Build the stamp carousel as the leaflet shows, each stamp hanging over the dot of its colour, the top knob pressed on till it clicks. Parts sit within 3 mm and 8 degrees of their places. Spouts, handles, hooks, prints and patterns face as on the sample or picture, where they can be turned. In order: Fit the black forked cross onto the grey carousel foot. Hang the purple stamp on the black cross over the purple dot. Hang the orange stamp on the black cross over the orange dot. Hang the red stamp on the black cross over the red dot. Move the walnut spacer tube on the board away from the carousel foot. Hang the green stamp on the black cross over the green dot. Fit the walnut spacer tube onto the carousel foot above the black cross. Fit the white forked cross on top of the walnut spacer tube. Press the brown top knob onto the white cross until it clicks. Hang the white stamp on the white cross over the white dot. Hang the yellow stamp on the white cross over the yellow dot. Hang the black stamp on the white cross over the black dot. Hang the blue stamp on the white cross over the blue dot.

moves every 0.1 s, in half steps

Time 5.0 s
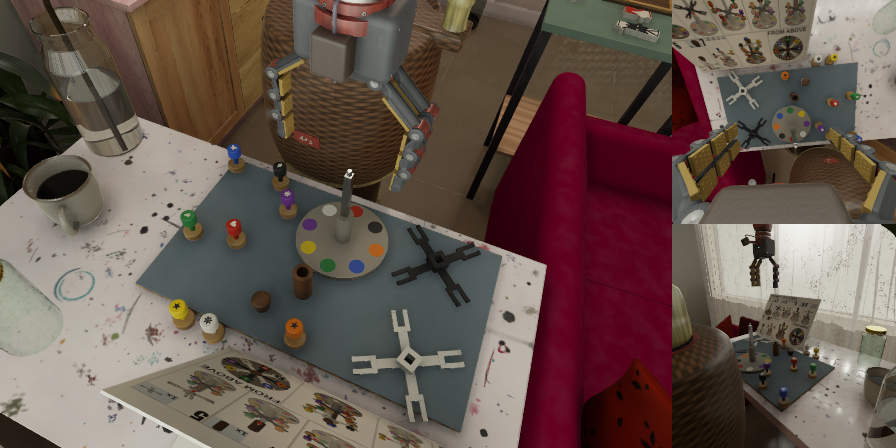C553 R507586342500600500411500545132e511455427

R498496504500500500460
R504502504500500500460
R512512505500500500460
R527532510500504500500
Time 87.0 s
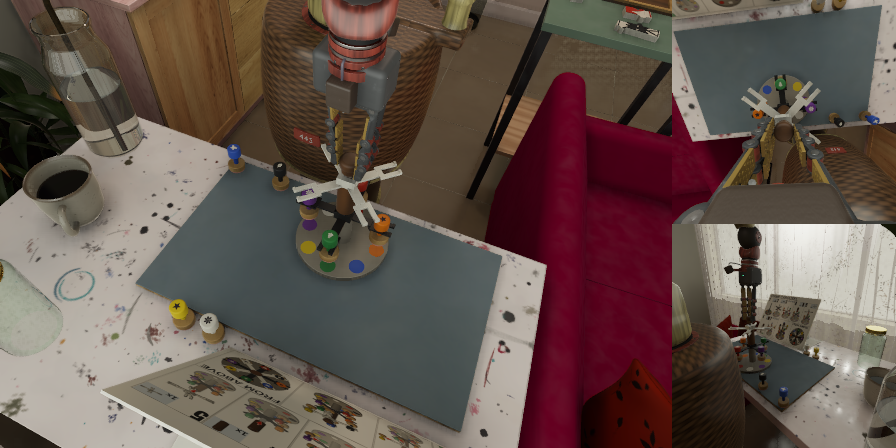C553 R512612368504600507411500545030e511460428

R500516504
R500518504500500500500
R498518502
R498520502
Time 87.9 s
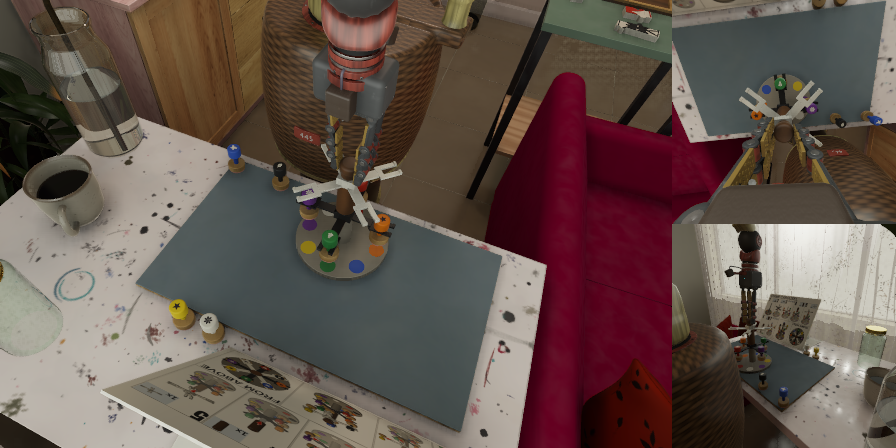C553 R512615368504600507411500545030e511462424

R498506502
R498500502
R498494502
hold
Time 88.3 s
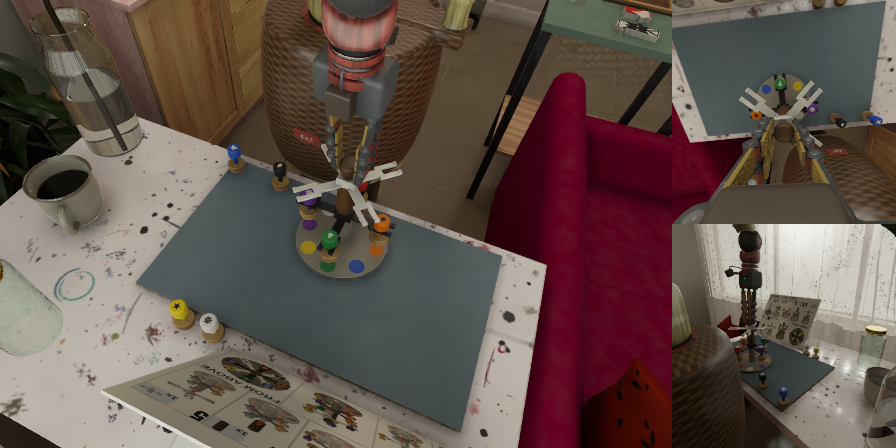C553 R512615368504600507411500545030e511461425

hold
hold
R498494502500500500510
hold
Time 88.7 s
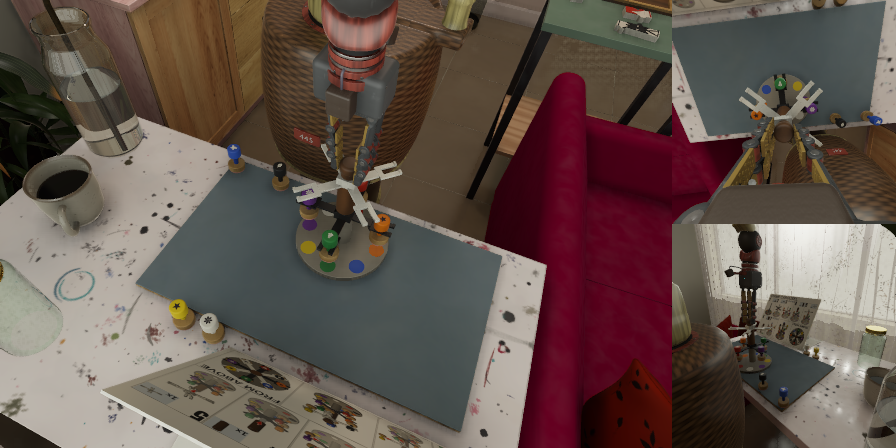C553 R512615368504600507411500545030e511461425

hold
hold
hold
hold
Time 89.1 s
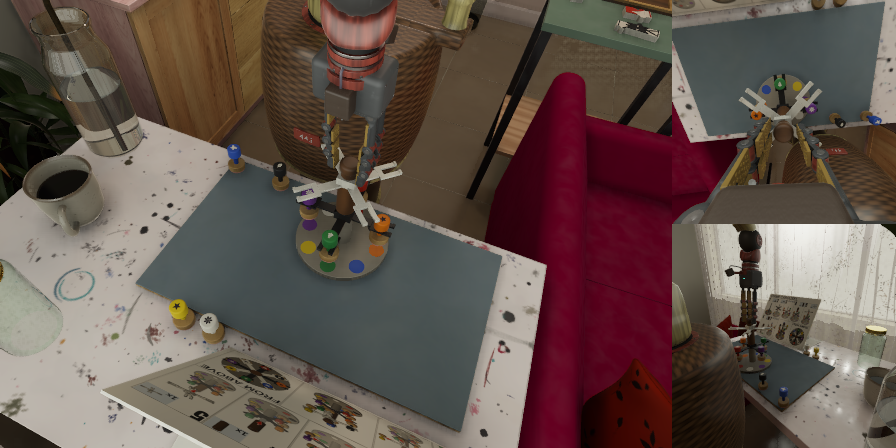C553 R512614368504600507411500546040e511461425

hold
hold
R500484504
R498470502
R496460498498500500497
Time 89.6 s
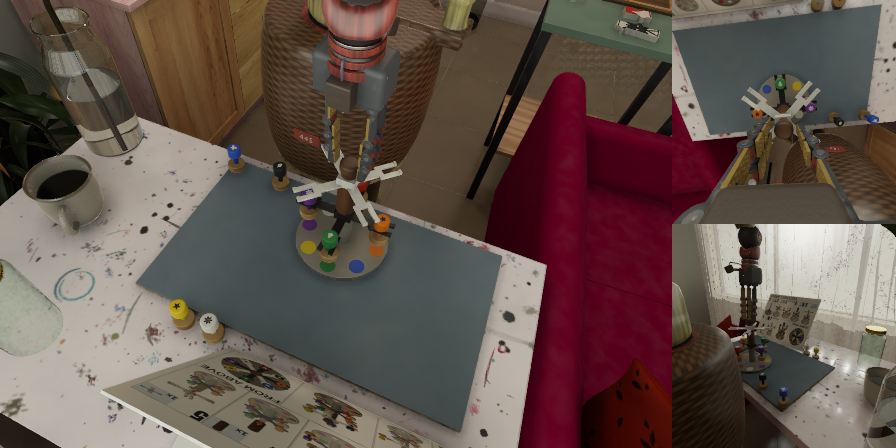C553 R512611368504600507411500545040e511460428

R490462495500498500500
R470472474500494500500
R449486453500490500500
R430506434498480498500
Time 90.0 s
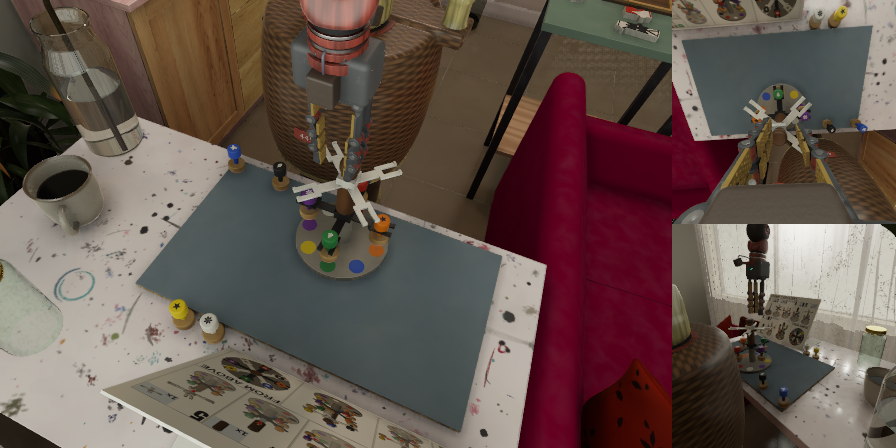C553 R505606361504600507409501540037e509459427

R421524427496470500500
R419544429494460500500
R422558435492454501500
R426568441492450503500
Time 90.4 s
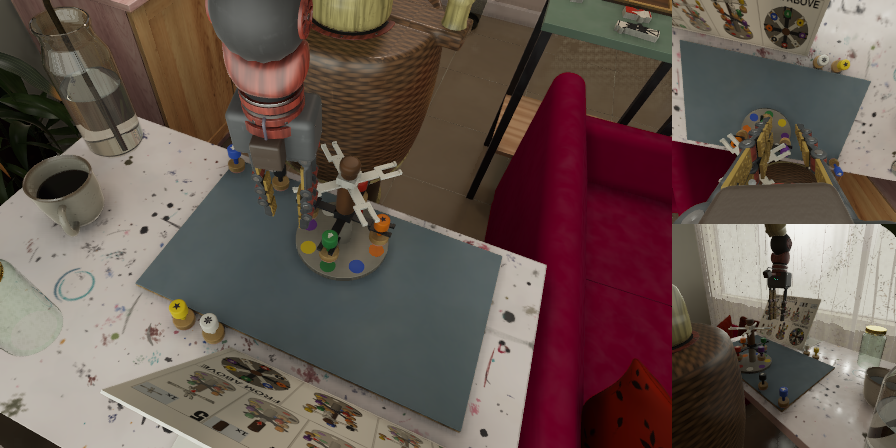C553 R488617345503600505401503512037e502467411

R428572444490448503500
R428576444492448503500
R426576447492452503500
R426574447492458503500
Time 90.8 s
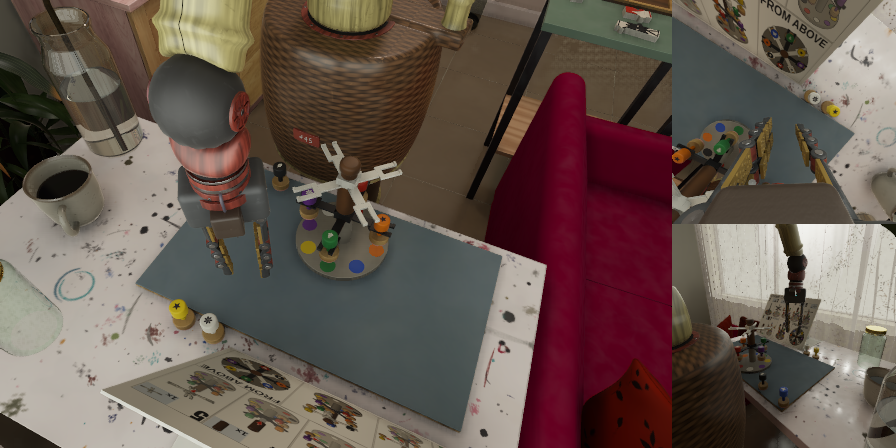C553 R473633333502600502403502477037e493480396

R429570448494466502500
R437562456494478504500
R450550465496488504500
R469534480
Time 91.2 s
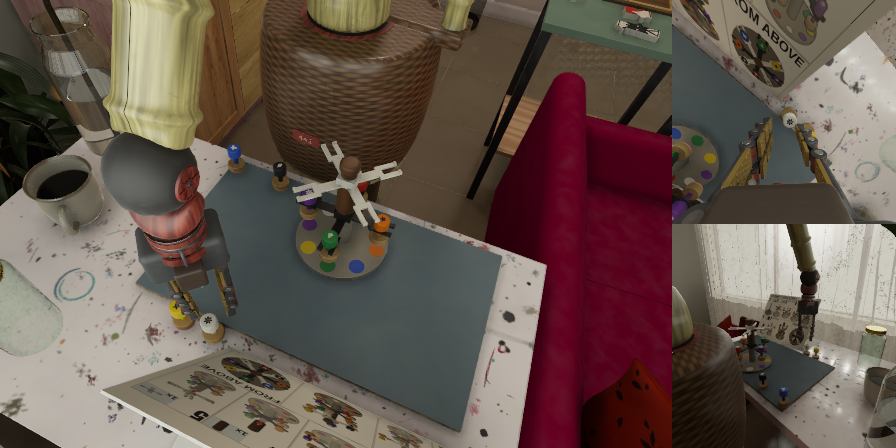C553 R461645323500600500407500463037e485492385

R481520489
R492510499
R498502502498500500500
hold
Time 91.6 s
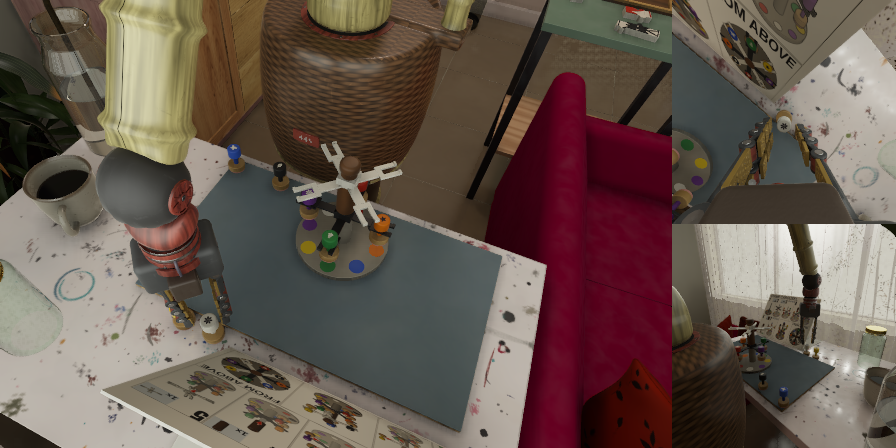C553 R460648323500600500407500463037e483495383

R500496502
R500498500
R500512500
R500524500
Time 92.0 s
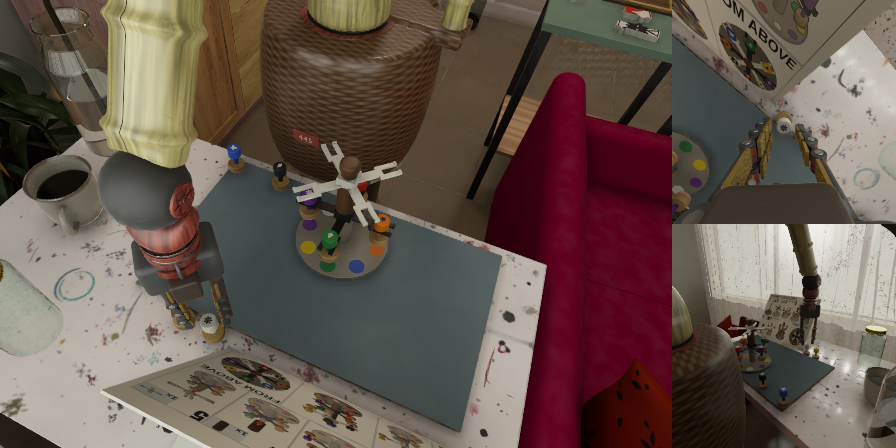C553 R460650322500600500407500463037e483496383

R500530502
R498522502
R500512506
hold
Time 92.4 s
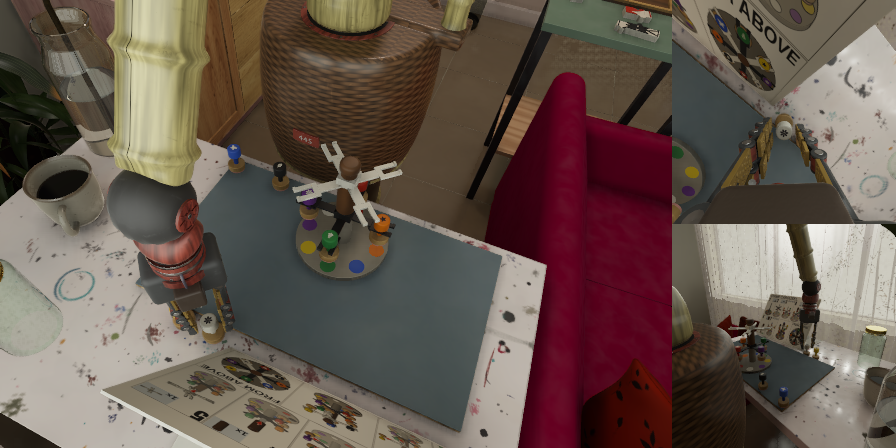C553 R460654322500600500407500463037e482500380

R500496502
R498496502498500500484
hold
R498496502500500500500
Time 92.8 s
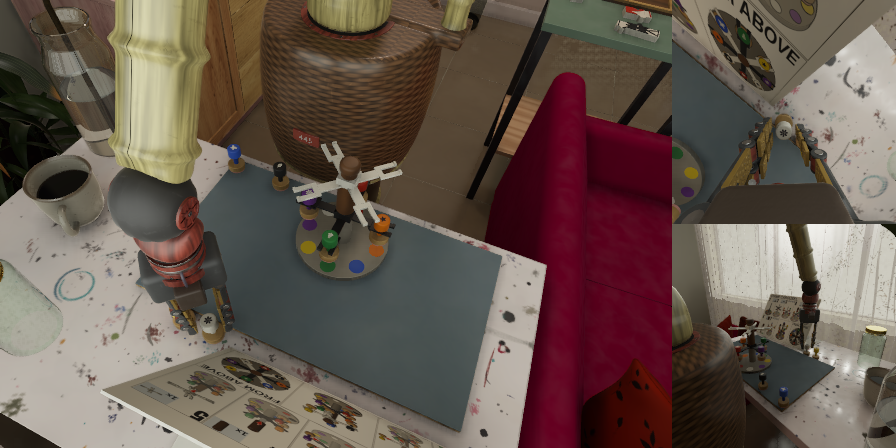C553 R460654322500600499407499463037e482500381

hold
hold
hold
hold
hold
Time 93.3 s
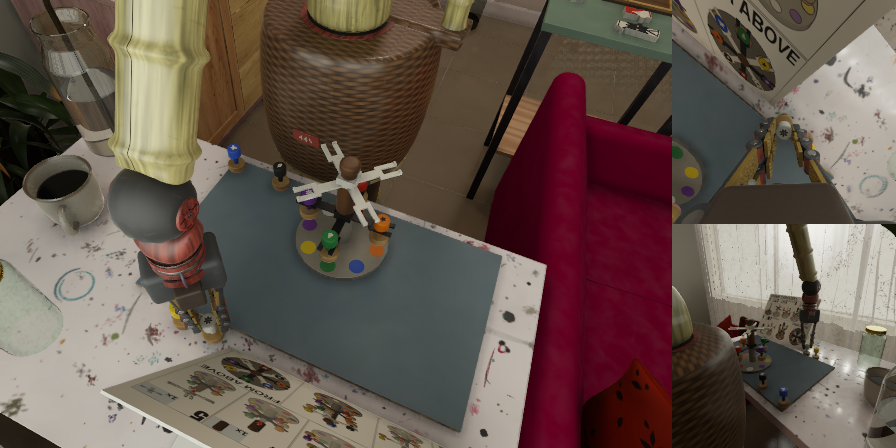C553 R460654322500600499407500463024e482500381

R500484502500500500495
R500470506
R505452520
R511442541
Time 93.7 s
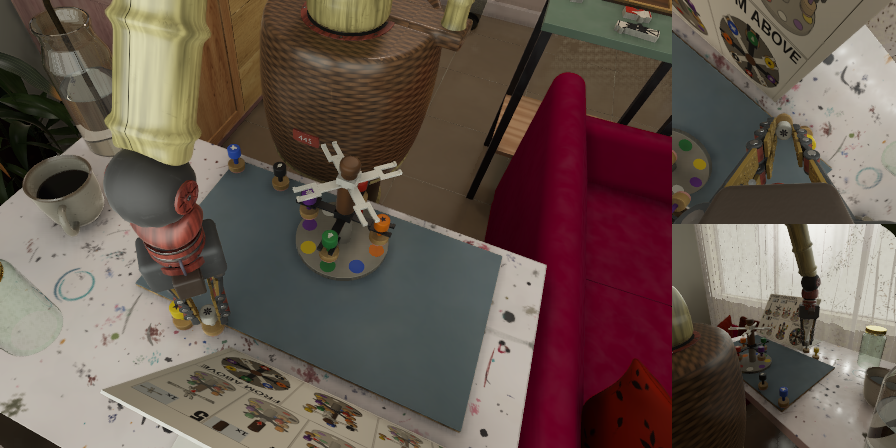C553 R461648325500600499407499463024e483496383

R520432569
R528430592
R537432606
R539438610502498498500
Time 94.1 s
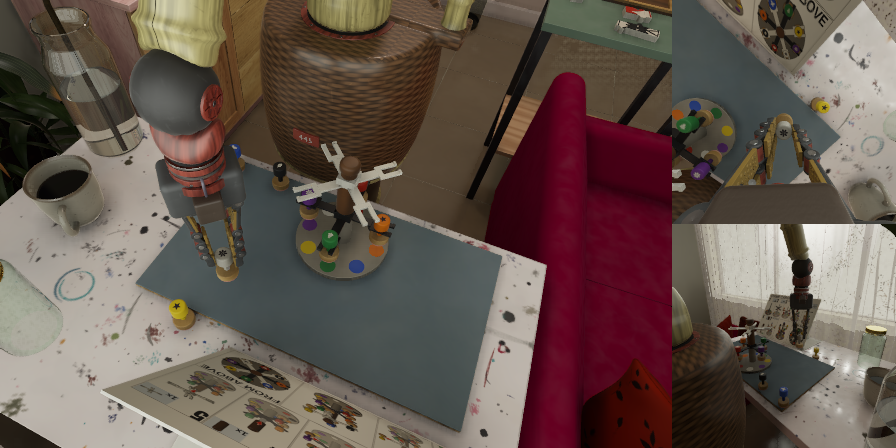C553 R467634344499600498407499463024e488480398

R543442611502494500500
R547446611502494500500
R551448611502494500500
R555450611504494498500
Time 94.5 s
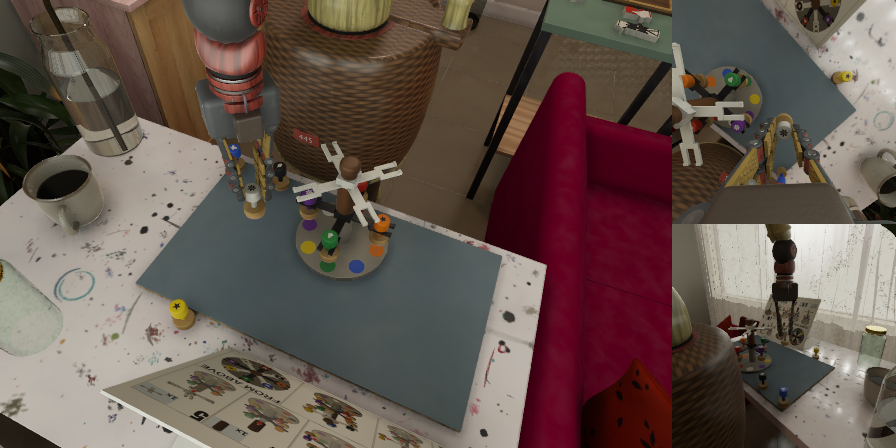C553 R476623366499600498409498459024e496467418

R559454610504494498500
R565460606
R572470596502498498500
R577482583502498498500
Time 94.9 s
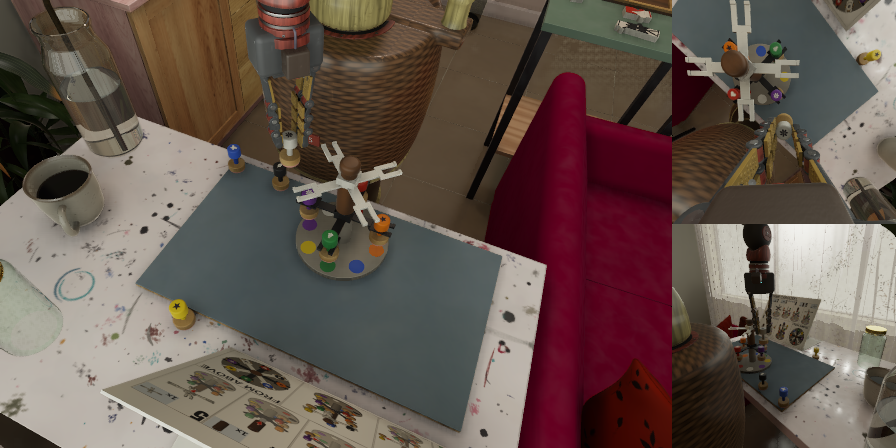C553 R490616387499600498410498457024e505459439

R572494562
R563504540502498498500
R543508517
R526508504
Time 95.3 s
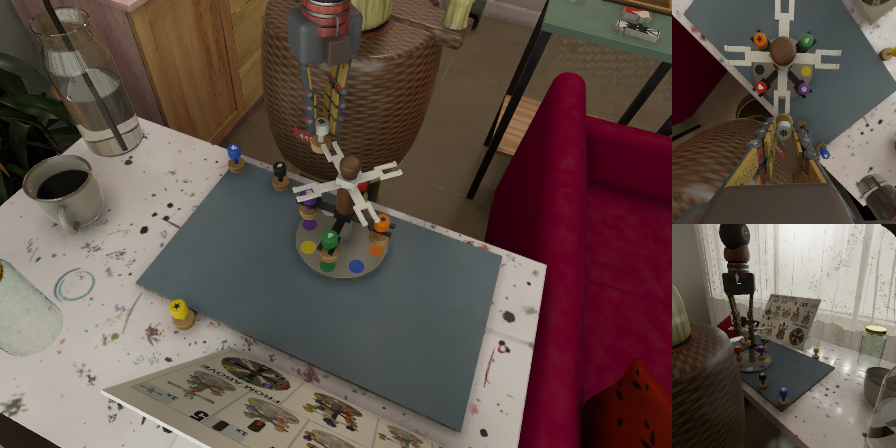C553 R501617394499600499410499456024e510458446

R512504499
hold
hold
R500496504
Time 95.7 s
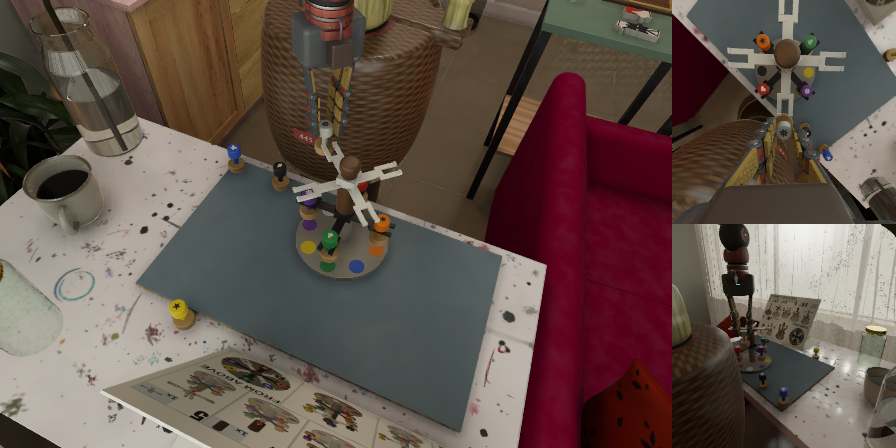C553 R502618394500600499410500456024e510458445

hold
hold
hold
hold
R502498494
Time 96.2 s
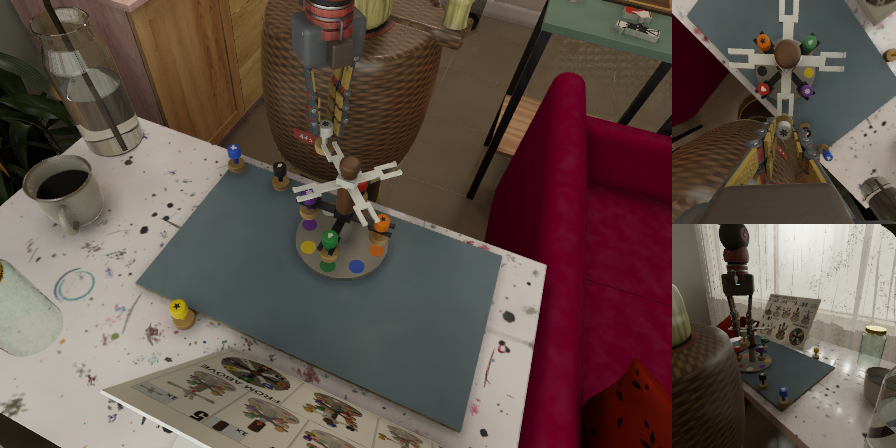C553 R502618394500600499410500456024e510458445

R505498482
R508498471
R510496467
R512498471
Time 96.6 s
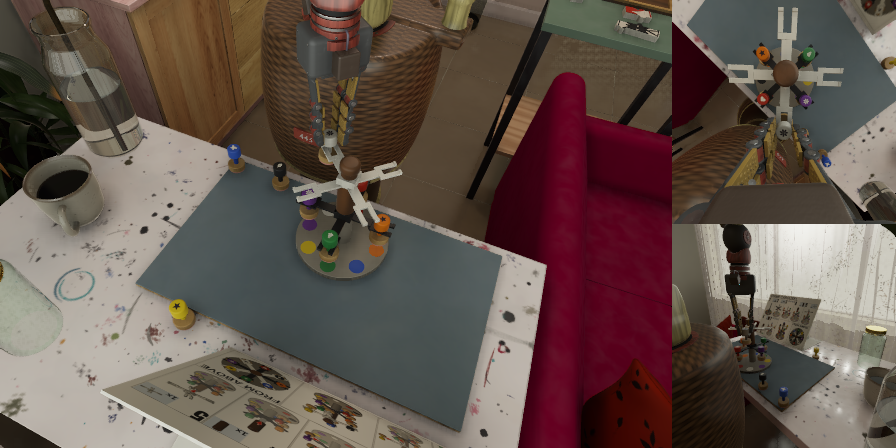C553 R505618388500600500410500456024e510459441

R510500475
R505504486
R502506494
R500504500
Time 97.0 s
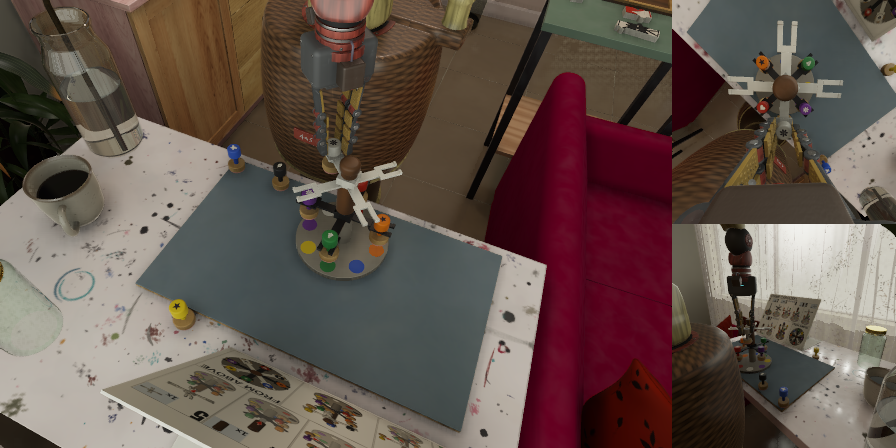C553 R506620384500600499410500456024e510460437

hold
hold
R498498504500500502514
hold
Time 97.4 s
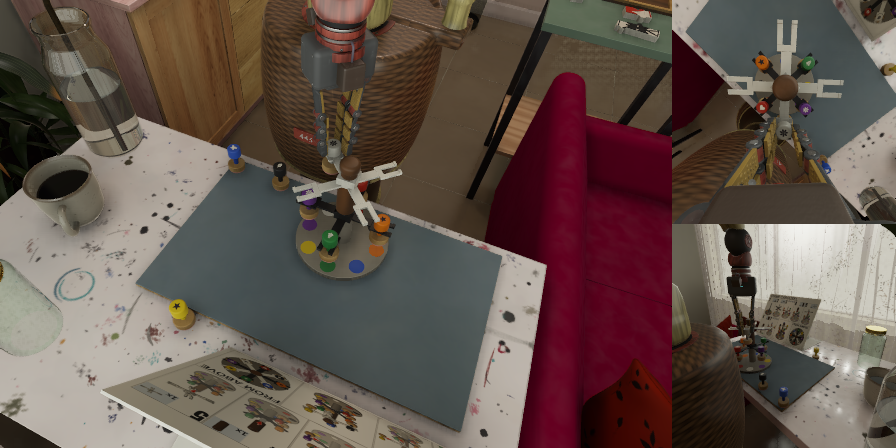C553 R506620384499600499410499456024e510460437

hold
hold
hold
hold
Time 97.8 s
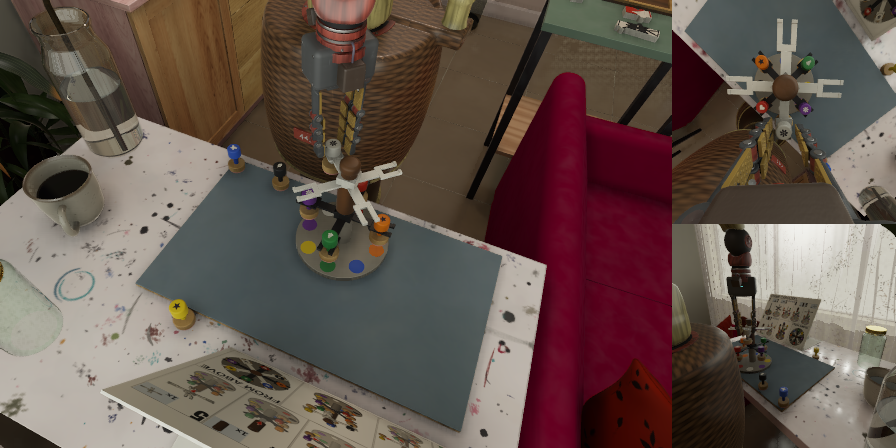C553 R506620384499600499410499456036e510460436

hold
hold
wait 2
R500482502
R498468502
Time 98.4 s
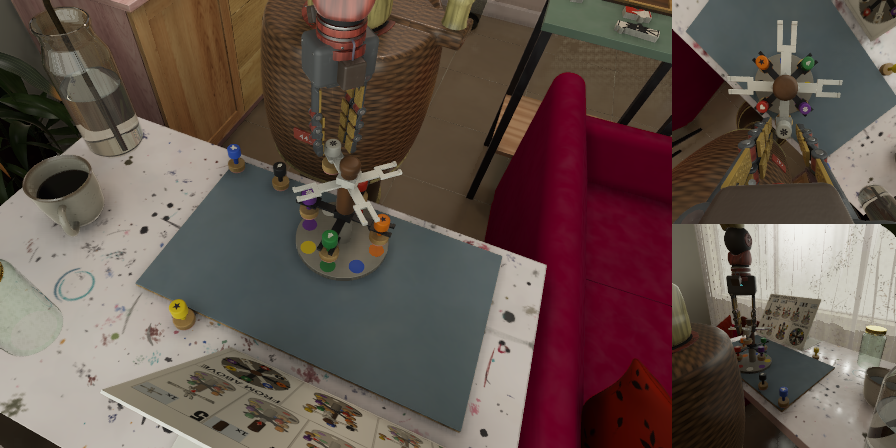C553 R506619384499600499410499456038e511459437

R494460498
R483462491
R460466468
R435474448
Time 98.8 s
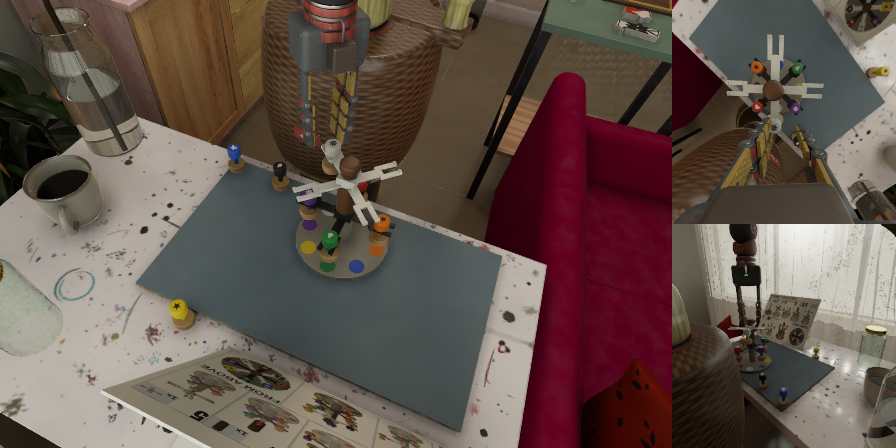C553 R500611380499600499410499456038e510457442

R411492431
R399510422
R397530420500496502500
R401544420500490502500
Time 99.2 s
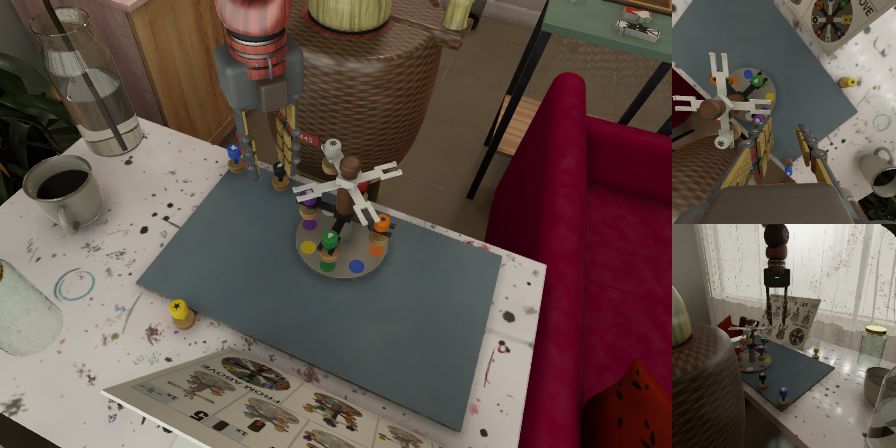C553 R480614363500600500411500454038e502461427

R405556422498484502500
R409562422498482502500
R415568423498482502500
R421574423498480502500
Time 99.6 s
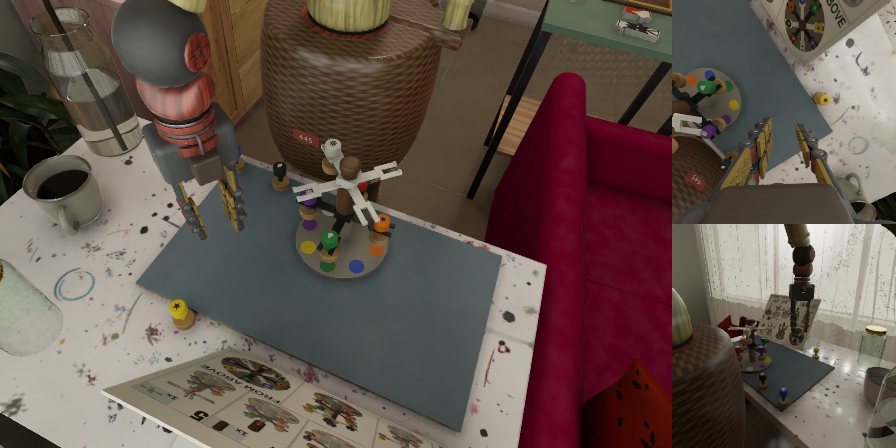C553 R462628346500600501417501444038e489474406

R429576424496482502500
R435574428496486502500
R446566441498492502500
R459554455498494502500
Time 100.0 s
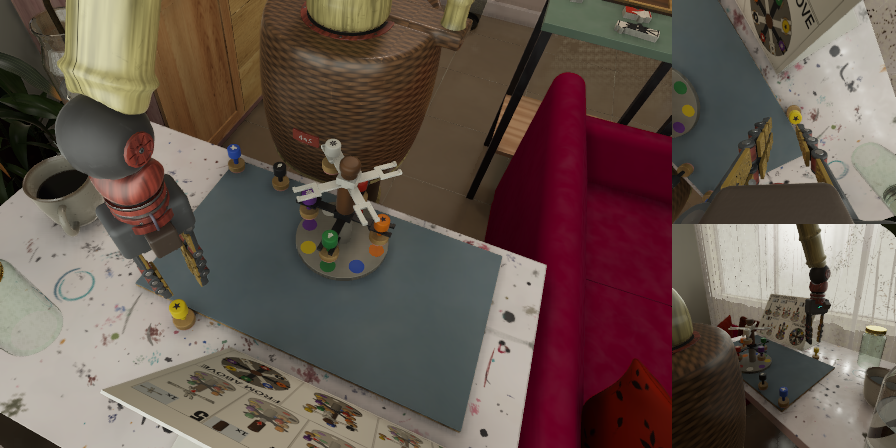C553 R450643331500600501423501436038e479489391

R474538472
R487524485
R496512496
hold
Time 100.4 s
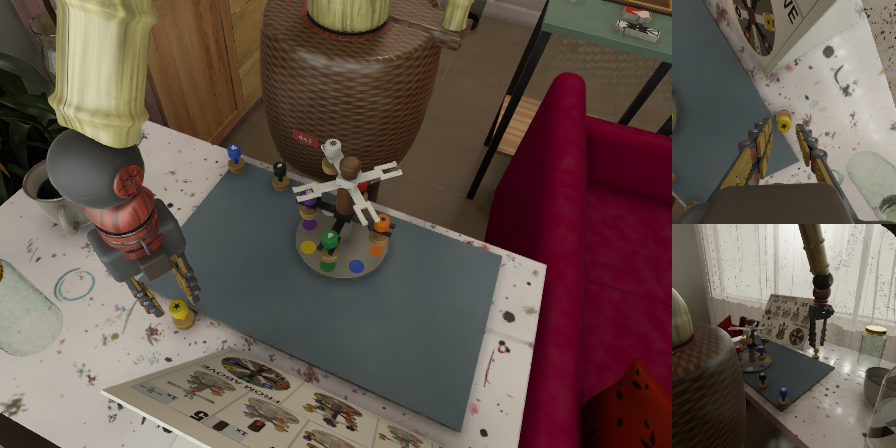C553 R447648328499600500423500436038e476495386

hold
hold
R500512500
R500526500
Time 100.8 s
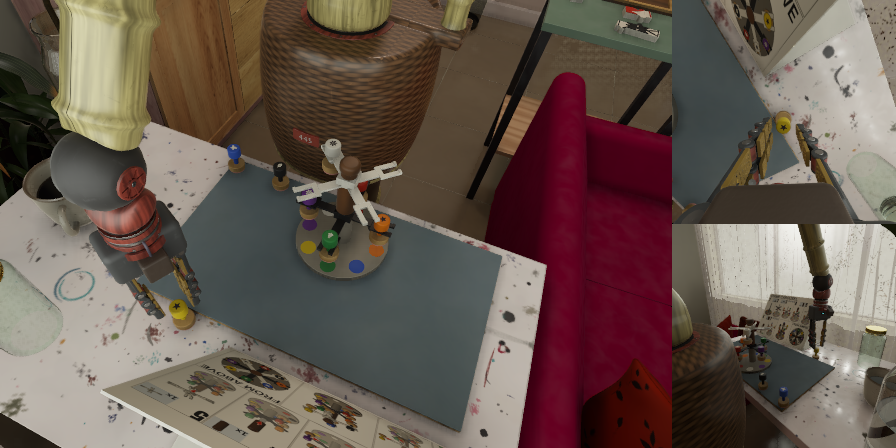C553 R447650328499600500423499436038e476496386

R500530502
R500522502
R500512504
hold
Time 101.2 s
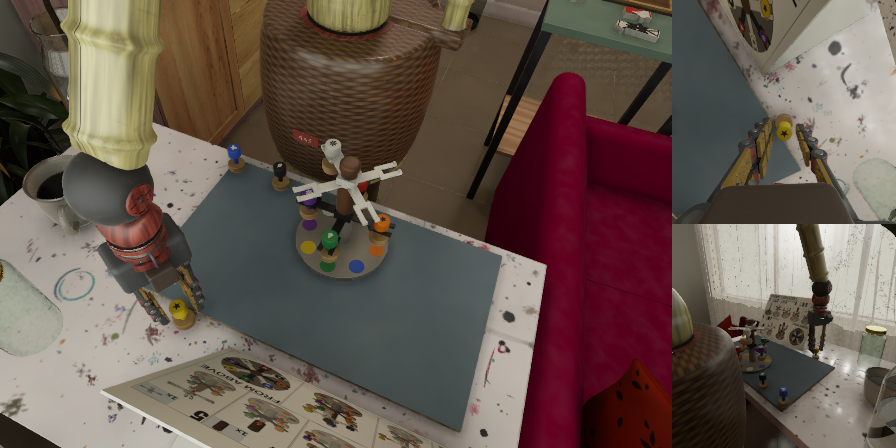C553 R447655328499600500423499436038e475500384

hold
R500496502498500500483
hold
hold
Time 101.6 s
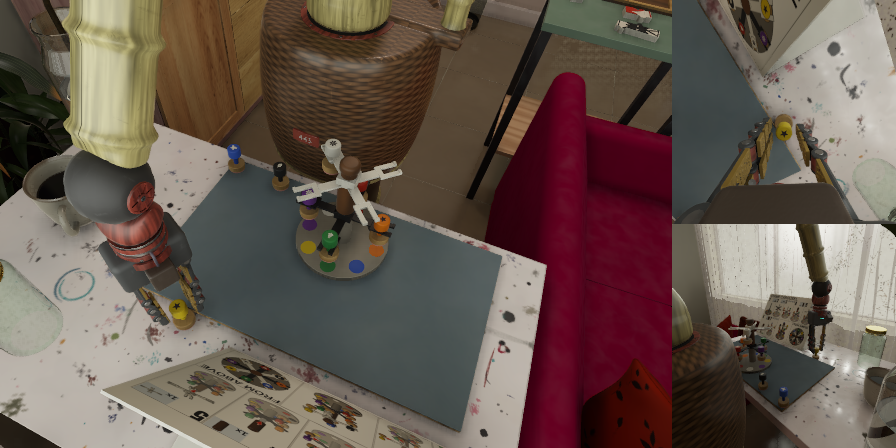C553 R447655328499600499423499436038e475500384

hold
hold
hold
hold
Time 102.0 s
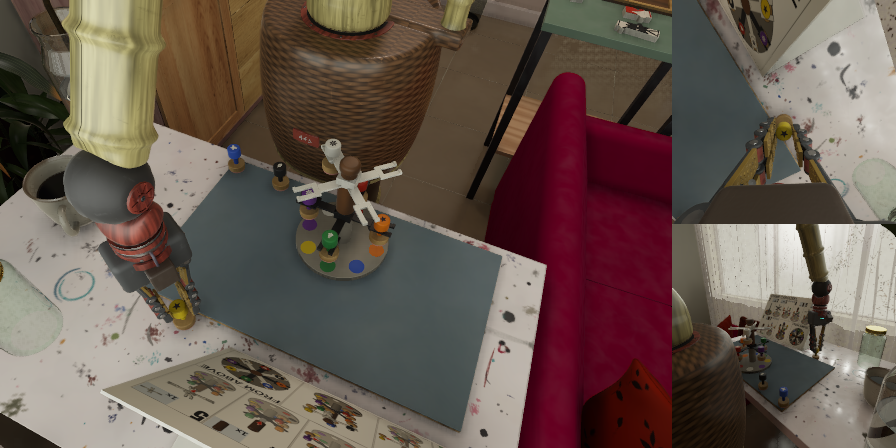C553 R447655328499600499423499436024e475500384

hold
hold
R498496502500500500495
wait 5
R500484502
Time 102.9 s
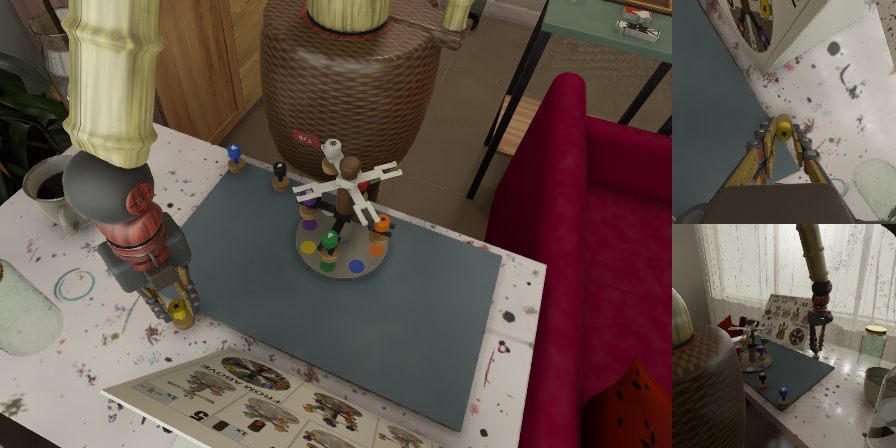C553 R447654328499600499423499436024e475500384

R502468504
R513448513500496500500
R528434526500488500500
R545422539500474500500
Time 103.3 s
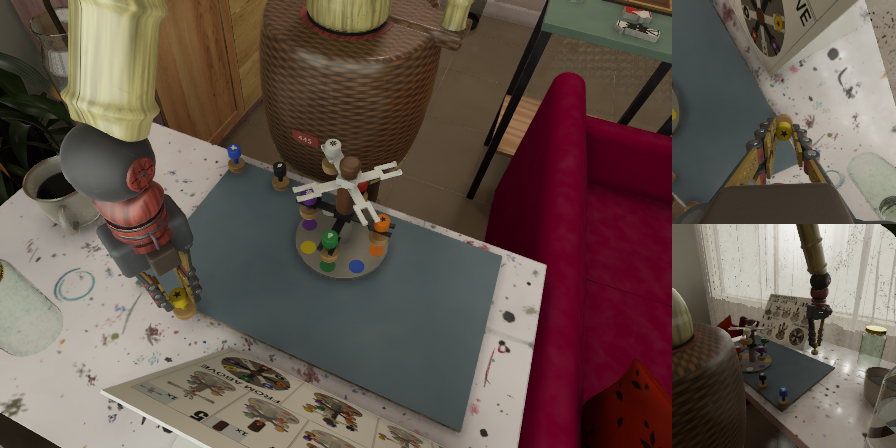C553 R450646330499600499426498433024e478492389

R557418550502462498500
R564424558502452498500
R566430560502448498500
R568436560502444500500
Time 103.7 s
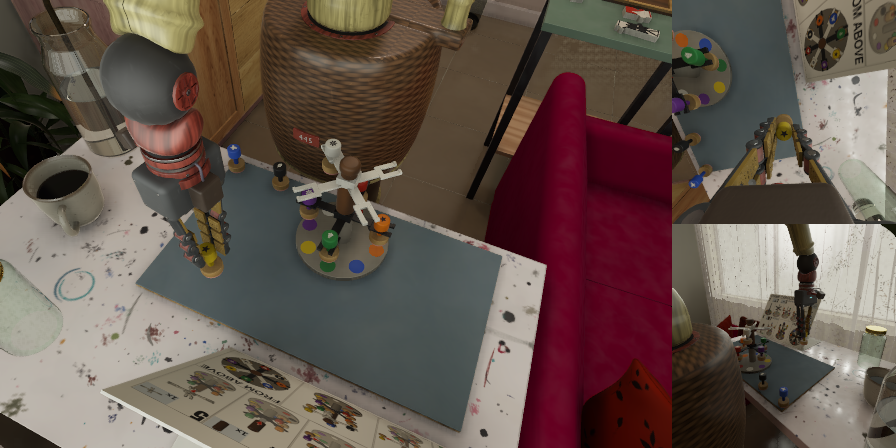C553 R462630341499600498451498413024e488477401

R570438560502444500500
R574446559502452498500
R574454557502460498500
R567468548502472498500
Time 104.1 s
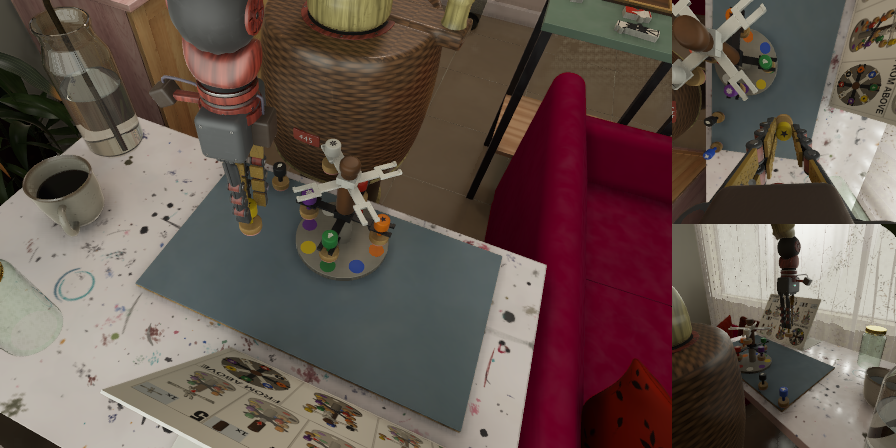C553 R477619353499600498483498401024e498467415

R558484536502484498500
R542496523
R527502514502498498500
R512502507
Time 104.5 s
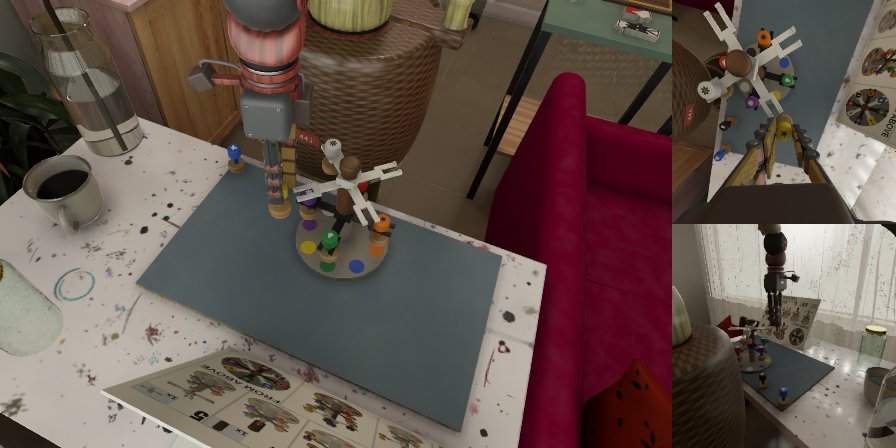C553 R487617358499600499490499400024e502464420

hold
hold
hold
hold
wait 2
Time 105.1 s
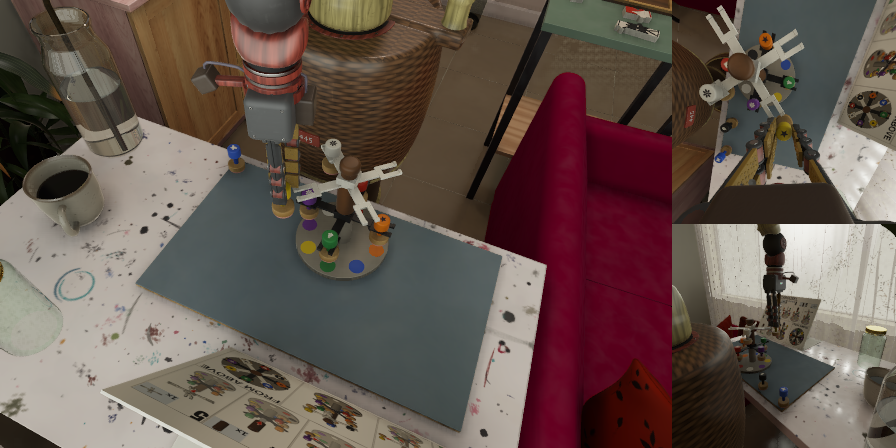C553 R487618359500600499490499400024e502465420

R508498505
R519498511
R527498514
R531498516500498500500
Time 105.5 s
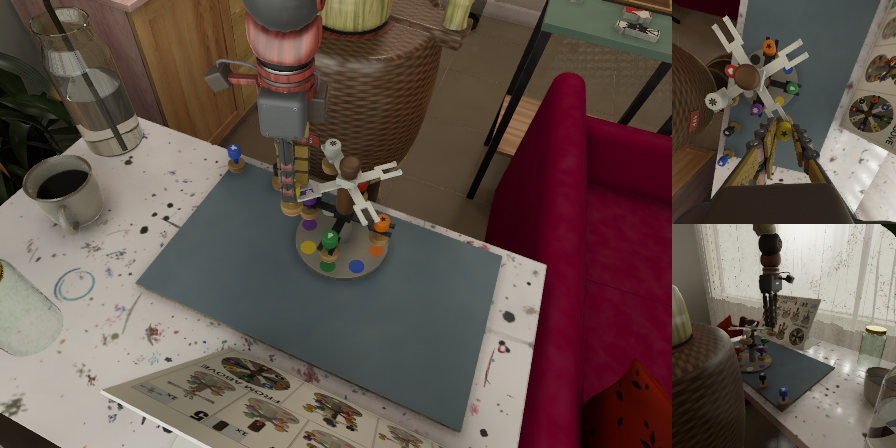C553 R491618360500600499491499400024e504464421

R533498516
R527500512
R517504509
R506508506
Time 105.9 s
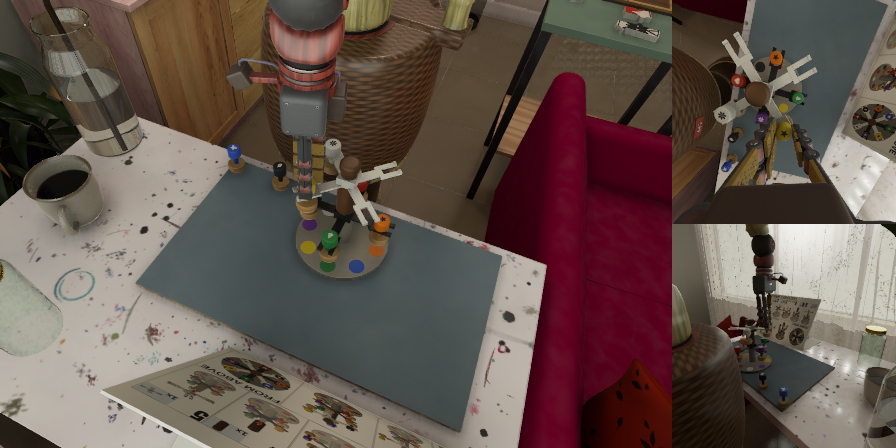C553 R496619362499600499491499400024e506464422

R502504504
hold
hold
hold
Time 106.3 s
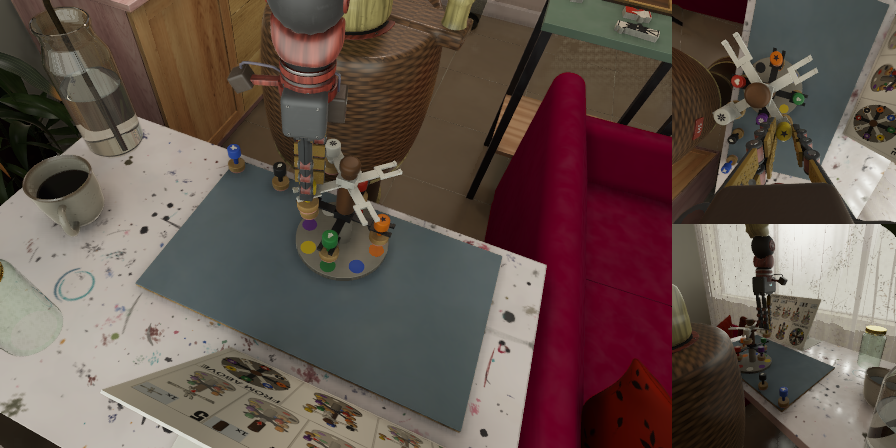C553 R497620363500600500491500400024e506464421

R498498502498500500514
R498498502
hold
hold
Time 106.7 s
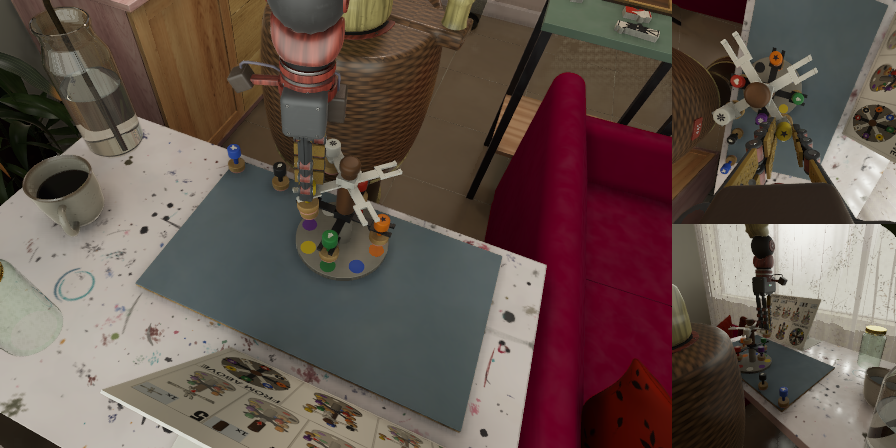C553 R496620362500600499491499400027e506464421

hold
hold
hold
hold
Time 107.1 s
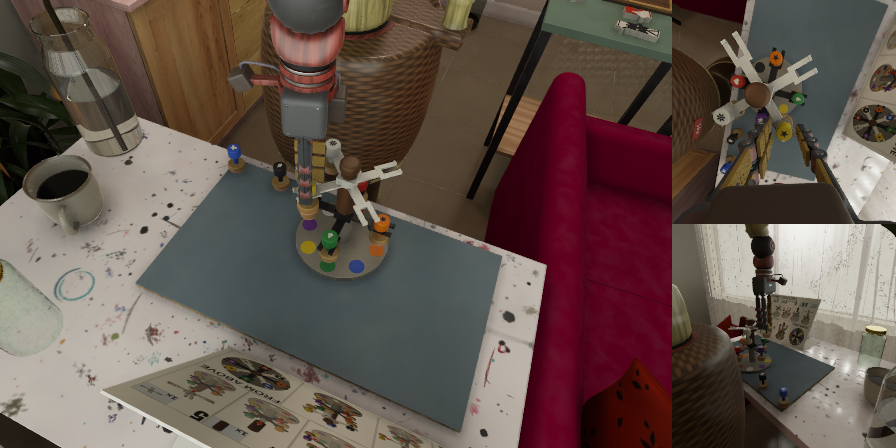C553 R497620362500600499491499400038e506464421

R500482504
R498468504
R494460506
R489462515
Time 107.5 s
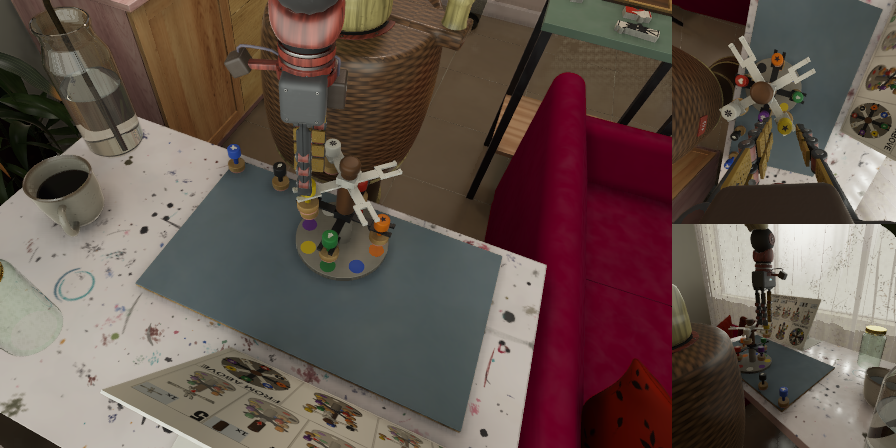C553 R496615363500600499491499400038e507462426

R474470532
R459486555
R447510578
R444534590
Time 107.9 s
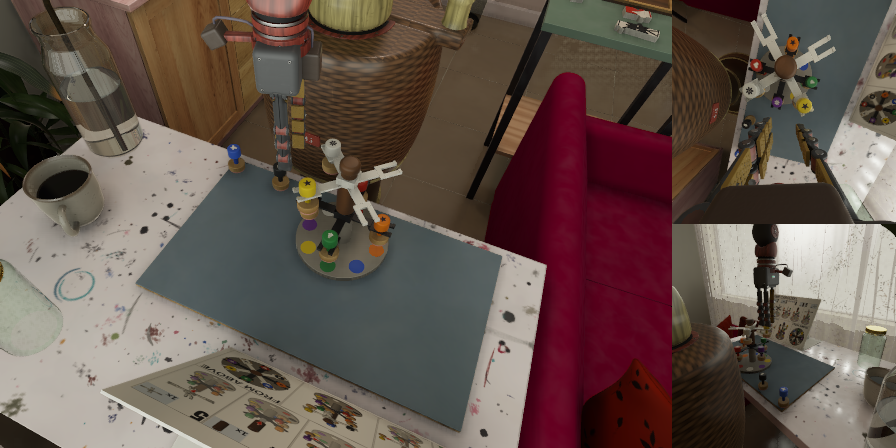C553 R487614375500600498491498400038e505459434

R450560597
R464580596
R480592589
R495596578
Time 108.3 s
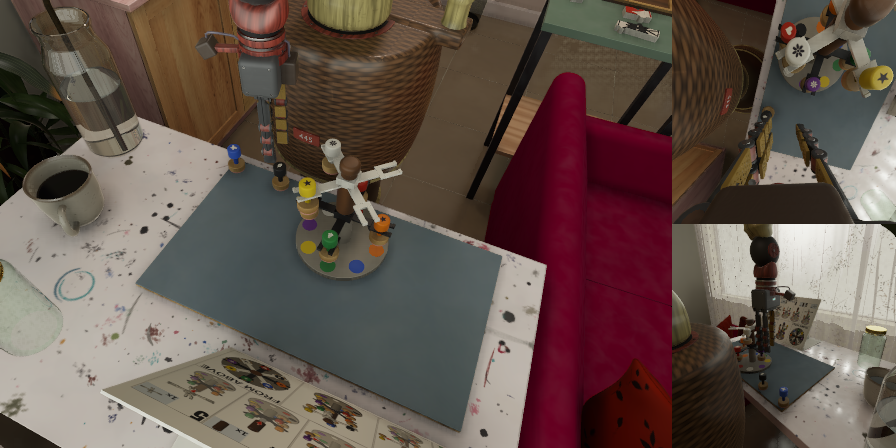C553 R480631393500600499491499400038e498464431

R504584564
R507570548
R506546530
R505530518
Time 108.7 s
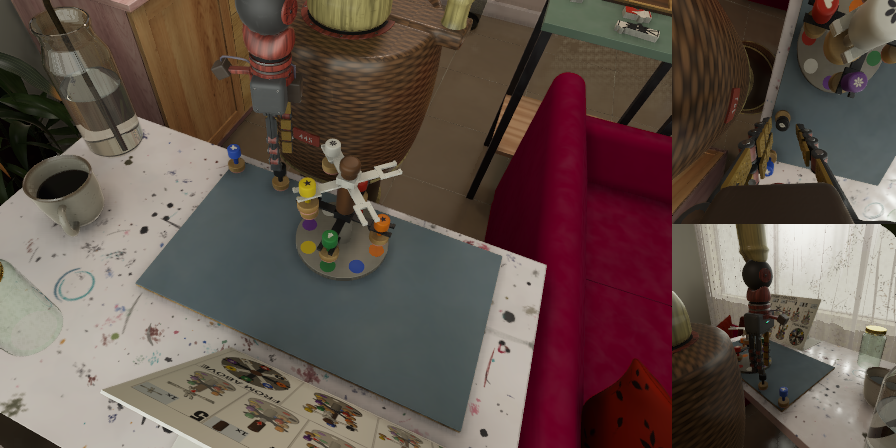C553 R481644401500600499491499400038e492473422

R501512508
hold
hold
hold
R500512502
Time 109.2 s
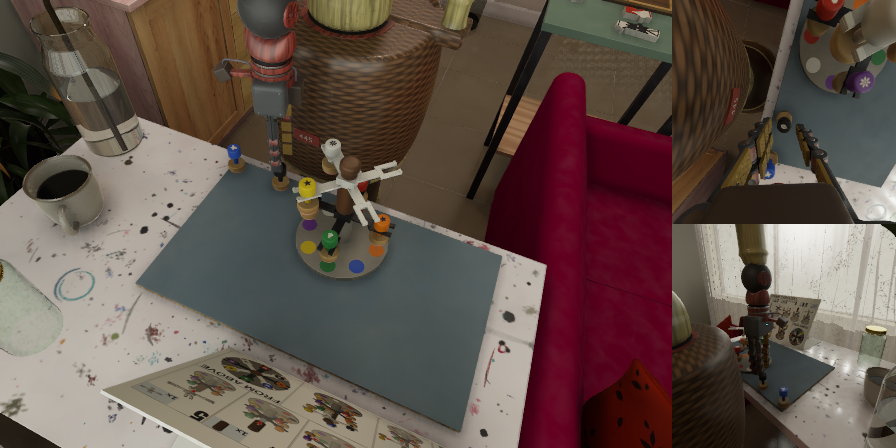C553 R481645402499600499491499400038e491474421

R500528500
R500532500e487532477
R500524502
R500512504
